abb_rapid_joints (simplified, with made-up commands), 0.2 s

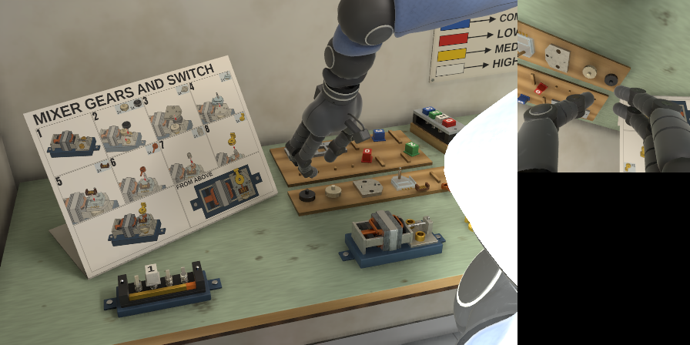R joints 31 133 -21 138 -70 11 76, 404 -649 111, 25 -33 -91, 66 74 -8, 30, tips 0 -27 176, 15 25 178, -15 26 178. Torso joints 360. Base. Camera 184 333 662, 29 -82 -50, -95 -30 -5
MoveAbsJ [30.5,132.6,-20.6,138.3,-69.9,10.6,76.4], v10, fine, tool0;
g_MoveTo 29.9;
Set_thumb [0.0,-26.7,176.5];
Set_index [15.2,25.3,177.8];
Set_middle [-15.2,26.1,178.2];
Set_torso [360.4];
Set_base [0.0,0.0,0.0];

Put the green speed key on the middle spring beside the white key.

MoveAbsJ [35.4,134.4,-27.7,138.5,-69.7,5.5,84.8], v300, fine, tool0;
g_MoveTo 30.2;
Set_index [15.2,25.2,177.8];
Set_middle [-15.2,26.1,178.1];
Set_base [-0.1,0.1,0.0];
